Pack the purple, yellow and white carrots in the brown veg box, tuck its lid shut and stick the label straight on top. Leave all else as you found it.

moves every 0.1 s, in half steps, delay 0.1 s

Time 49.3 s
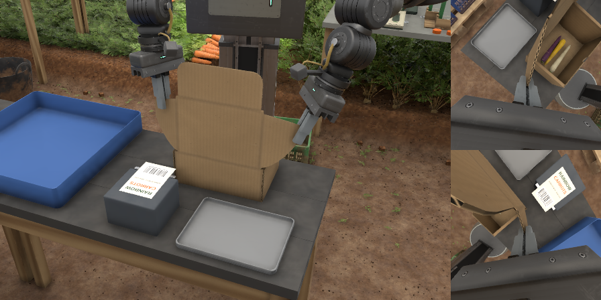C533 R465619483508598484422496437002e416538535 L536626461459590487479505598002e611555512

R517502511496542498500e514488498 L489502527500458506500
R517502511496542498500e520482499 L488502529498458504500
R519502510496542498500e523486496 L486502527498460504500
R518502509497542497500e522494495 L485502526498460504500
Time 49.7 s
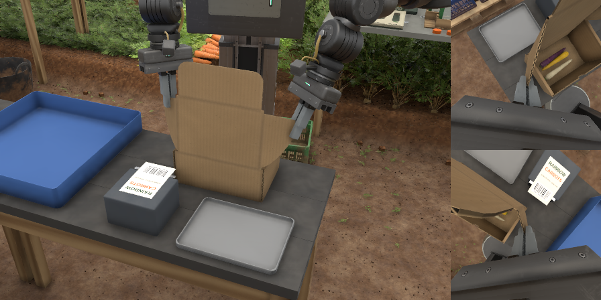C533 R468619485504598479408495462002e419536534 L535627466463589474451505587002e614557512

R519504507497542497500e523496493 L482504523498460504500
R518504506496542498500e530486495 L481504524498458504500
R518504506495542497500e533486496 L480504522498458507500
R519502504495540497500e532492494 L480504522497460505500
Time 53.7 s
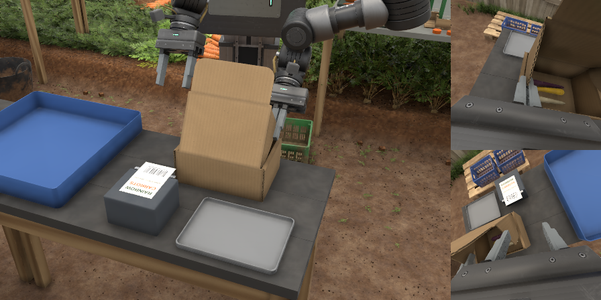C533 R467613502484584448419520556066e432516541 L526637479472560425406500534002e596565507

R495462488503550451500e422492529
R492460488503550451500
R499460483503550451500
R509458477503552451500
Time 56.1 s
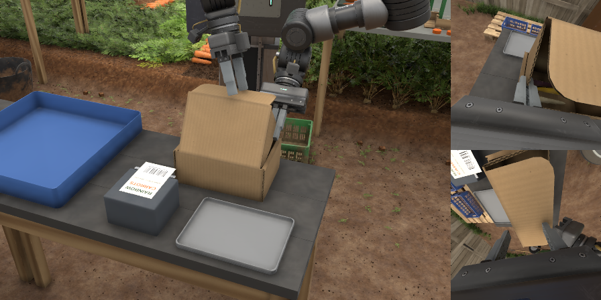C533 R506613485525592469534522591066e435533531 L526637479472560425406500534002e596565507

R489552475534500487500e496550483
R488546473537500487500
R489538475537500487500
R491532476537500485500
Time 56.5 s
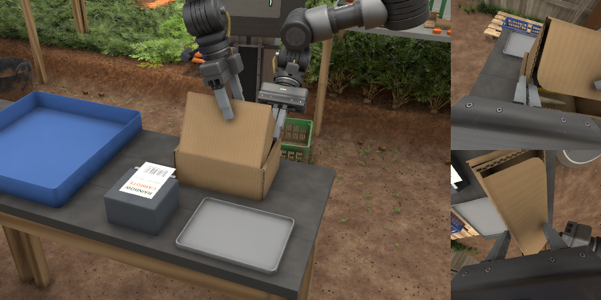C533 R504622481533594492535496594067e436543528 L526637479473560425406500534003e596565506

R493526482534500487500
R494522487526500491500
R496518493516500494500
R497514497507500496500
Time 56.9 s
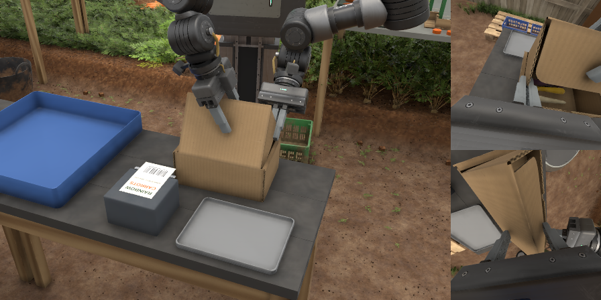C533 R503625478540591509534476591067e441548525 L526637479473560425406500534003e596565506

hold
hold
R500506503
L498498501500500500513
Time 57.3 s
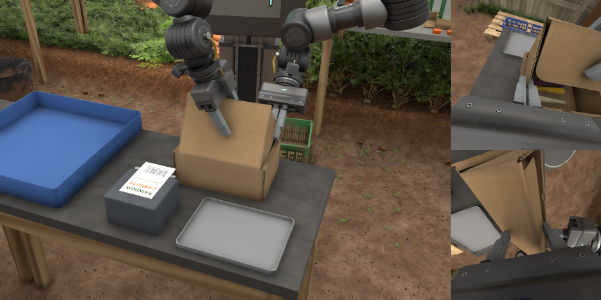C533 R503625478541591510534475591067e441549525 L526637479473560425406500534002e596565506

hold
hold
hold
L501500502
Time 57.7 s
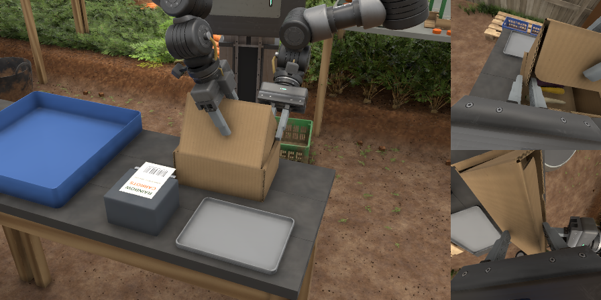C533 R503625478541591509534476591067e441549525 L526637479473560425406500534015e595565506

L503494510503500500500
L508484525507500502500e487460500
L515472542511502501500e480428504
L526466549516500500500e505434509
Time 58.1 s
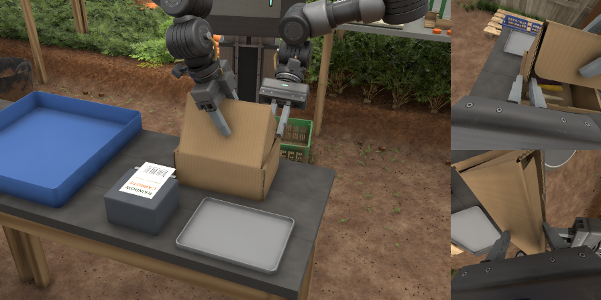C533 R503625478540591509534476591067e441549525 L528634484472563427406498535015e594558507

R500506503500500500500 L548468532524502501500e589468525
R501510504497500503500 L569474507537504503500e665498547
R502516509487500506500 L580472477546510505500e691508569
R506522513476500509500 L575466455553516507500e658502573
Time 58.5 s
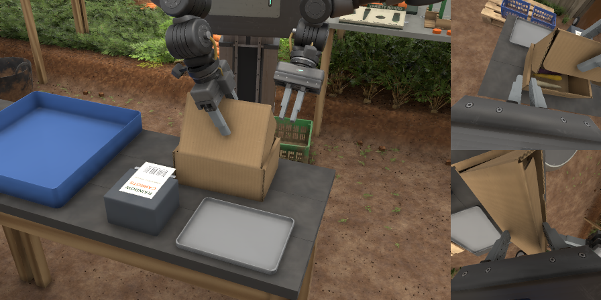C533 R503626479539592506534480592067e439549525 L539628487470577444407489535015e617554514

R504526517469500510500 L555466451548516507500
R501528517468498511500 L535468458539512506500
R501532517465498511500 L515480474524508503500
R502532514465500511500 L507490486
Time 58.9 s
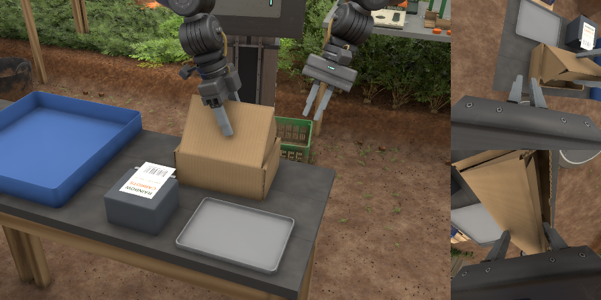C533 R505631481532594485534504594067e434548526 L548622479463587469411476539015e630553522

R502534514465500511500e500500500 L503500497503500500500
R502532512466500513500 L500500500
R501528510473500512500
R500522506481500508500
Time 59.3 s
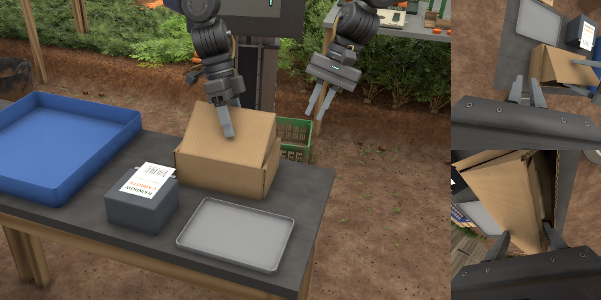C533 R505636484524590463534528590068e435548526 L548622478462588470411475538015e630553522

R498514504
hold
hold
R501504510507500499540
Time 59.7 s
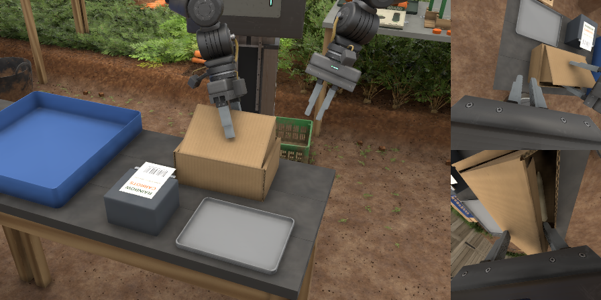C533 R505637484523588459533533588068e436549526 L548622478462588470411475538015e630553522

R504502517513500497540
R508500525519498495540
R508500528520498493540
R504500517513500494527
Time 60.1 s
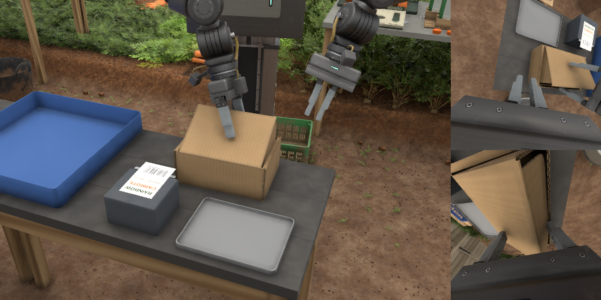C533 R507637488526591468533523591097e435549526 L548622478462588470411475538015e630553521

R502504509
R501510504498500501500
R502516506494500502500
R502526509490500503500
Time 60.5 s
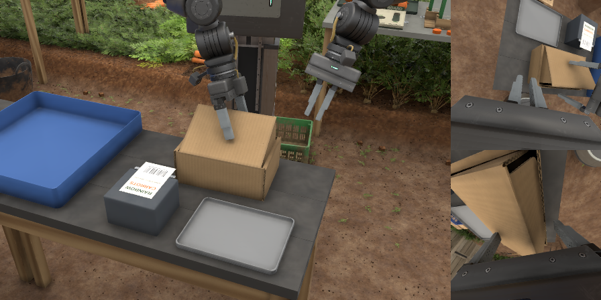C533 R507638489526591468534523591110e435550526 L548622478462588470411475538015e630553521

R502536509488500505500
R501538504488498505500
R500534503490500503500
R500526500494500502500e510512497
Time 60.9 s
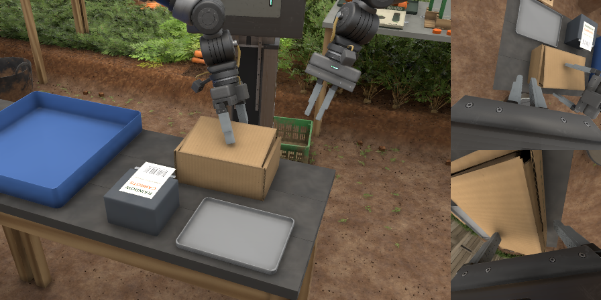C533 R507644490524588460533532589110e437554525 L548622478462588470411475538015e630553522

R498522501497500503500
hold
hold
L500500500
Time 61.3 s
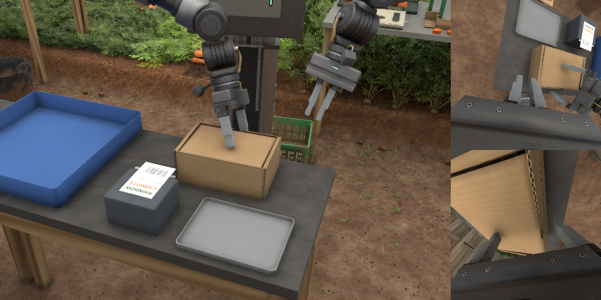C533 R507646490523588458533534588110e438555524 L548622478462588470411475538015e630553522

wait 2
R500490503502500499465
R498474504
R481448511496500501500
R457430518488498502500
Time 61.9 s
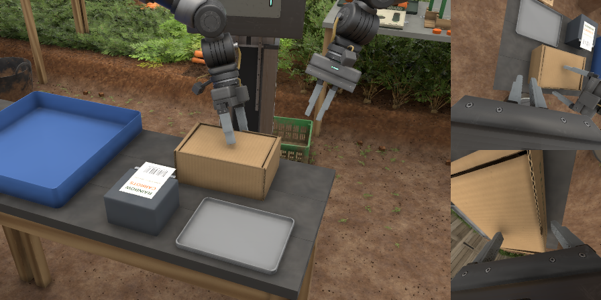C533 R506642491523588457533534588085e437551525 L548622478462588470411475538015e630553522

R424426522477496504500e432438528
R398434515467494504500e410448536
R377452497455492509500e392478539
R371468478448490510500e371520543
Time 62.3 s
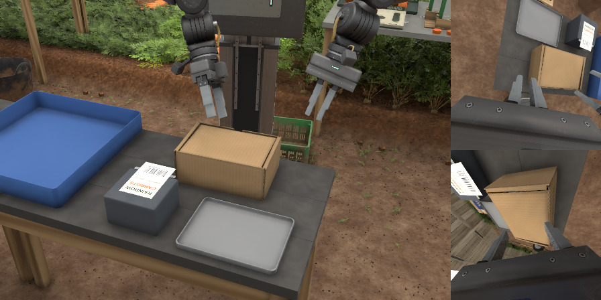C533 R488629494522577440528554580075e420542532 L548622478462588470411475538015e630553522

R385480469450490509500e361554549
R402484470455492506500e360576558
R414488473461494507500
R431496471464494507500
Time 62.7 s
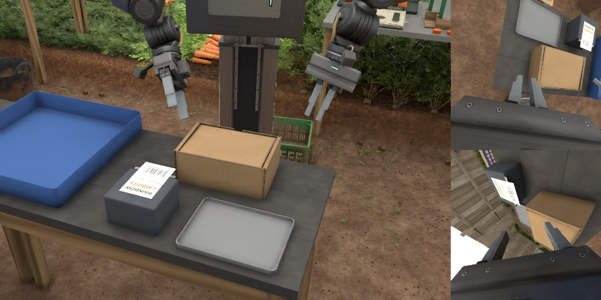C533 R468625488523557421520577561075e393555543 L548622478462588470411475538015e630553522

R450508466465494506500
R462516461467494504500
R465520459467494504500
R480526454468494506500
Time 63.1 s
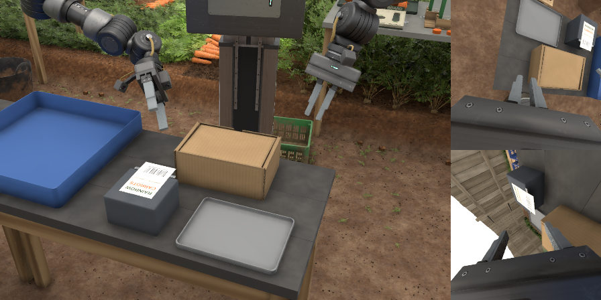C533 R459628481524540411515589544075e378580557 L548622478462588470411475538015e630553522

R494530455473496505500
R505522469481498503500
R506508485
hold
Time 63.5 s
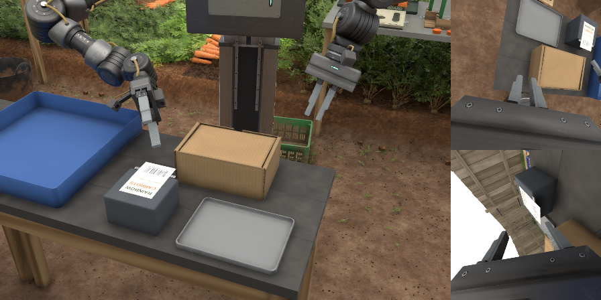C533 R458632475524529407511594532075e380592558 L548622478462588470411475538015e630553522

hold
hold
hold
hold
hold
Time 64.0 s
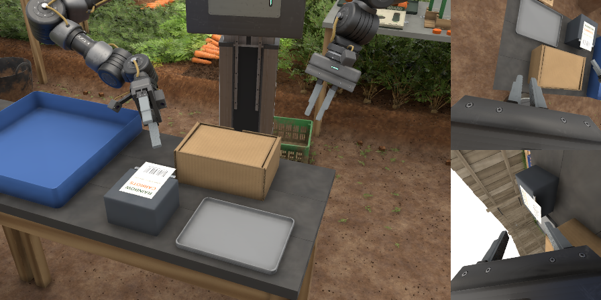C533 R458632475524529407512594532075e380593558 L548622478462588470411475538015e630553522

hold
R502510496499500498460
R504520492500500500460e509506492
R506532485500500500460e514510488
R504534481500500500471
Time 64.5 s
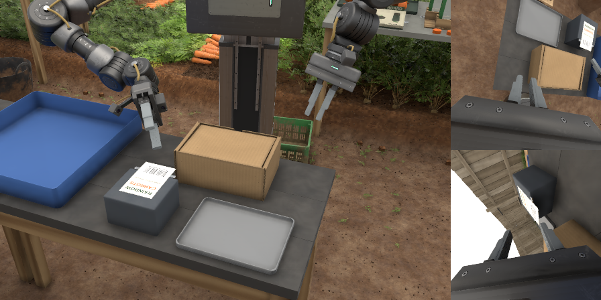C533 R459635473524528407512594532044e382594556 L548622478462588470411475538015e630553522

R506540479
R508534478
R506528474
R508520469
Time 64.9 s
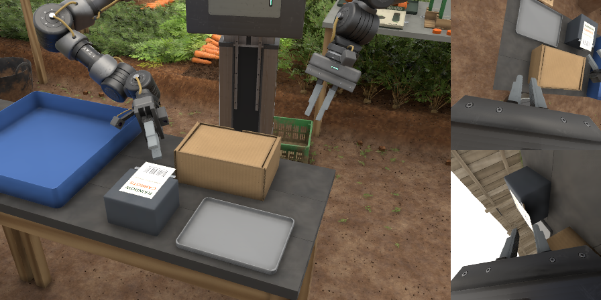C533 R460642469524528407512594532029e385598554 L548622478463588470411475538015e630553522

R508514467
R510510468
R506508474
R504506481
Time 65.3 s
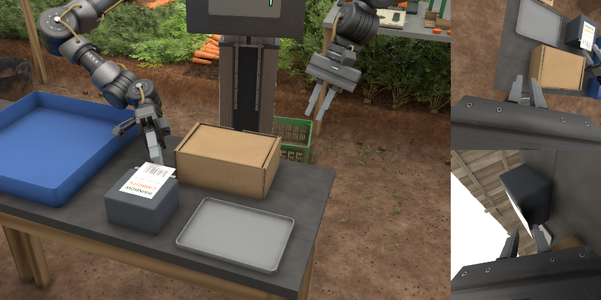C533 R462645462524528407512594532029e389599551 L548622478462588470411475538015e630553522

hold
R502500496
hold
hold
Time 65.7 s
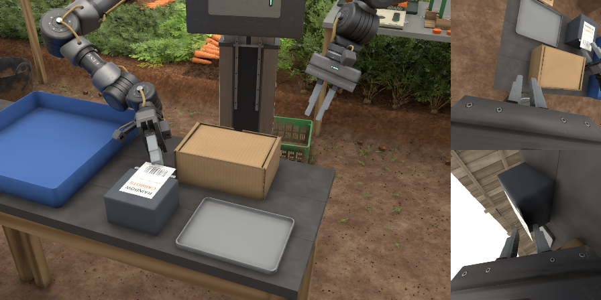C533 R462645461524528407512594532029e390599550 L548622478462588470411475538015e630553522

hold
hold
R498500501
R497500503
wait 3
R500500500500500500470
hold
